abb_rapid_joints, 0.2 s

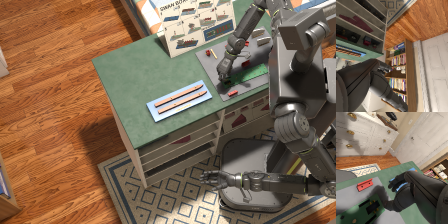R joints 12 80 -71 115 76 -11 -30, 266 -274 89, -8 4 -100, 58 82 -1, 30, tips 13 18 105, 20 61 105, 6 60 105, -8 34 55, -18 33 50. L joints -51 24 9 124 -104 -7 -11, 342 345 222, 88 38 28, -46 52 72, 81, tips 13 10 103, 18 -89 104, 3 -90 105, -11 -90 102, -24 -88 86. Torso joints 914. Base. Camera 423 824 1866, 6 -44 -90, -100 -8 -3
T_ROB_R: MoveAbsJ [12.1,80.0,-71.3,115.0,75.7,-11.4,-30.0], vmax, fine, tool0;
T_ROB_R: g_MoveTo 30.4;
T_ROB_R: Set_thumb [13.1,17.5,104.6];
T_ROB_R: Set_index [20.1,60.8,105.5];
T_ROB_R: Set_middle [5.8,60.3,105.0];
T_ROB_R: Set_ring [-8.2,33.8,55.4];
T_ROB_R: Set_little [-17.6,33.1,49.8];
T_ROB_L: MoveAbsJ [-50.7,23.8,8.8,123.6,-104.1,-7.1,-11.2], vmax, fine, tool0;
T_ROB_L: g_MoveTo 80.6;
T_ROB_L: Set_thumb [12.7,10.4,103.3];
T_ROB_L: Set_index [17.7,-89.1,104.2];
T_ROB_L: Set_middle [3.3,-89.6,105.2];
T_ROB_L: Set_ring [-10.5,-90.1,102.1];
T_ROB_L: Set_little [-23.6,-87.9,85.7];
Set_torso [913.8];
Set_base [0.0,0.0,0.0];

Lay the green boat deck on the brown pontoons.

T_ROB_R: MoveAbsJ [12.7,81.9,-72.9,113.3,106.8,-16.2,-71.3], vmax, fine, tool0;
T_ROB_R: g_MoveTo 30.5;
T_ROB_R: Set_thumb [13.2,17.1,104.7];
T_ROB_R: Set_index [20.1,61.2,105.4];
T_ROB_R: Set_ring [-8.2,33.9,54.7];
T_ROB_R: Set_little [-17.8,33.1,49.6];
T_ROB_L: Set_thumb [12.6,10.3,103.3];
T_ROB_L: Set_index [17.8,-89.0,104.3];
T_ROB_L: Set_middle [3.3,-89.5,105.3];
Set_base [0.1,-0.1,0.0];
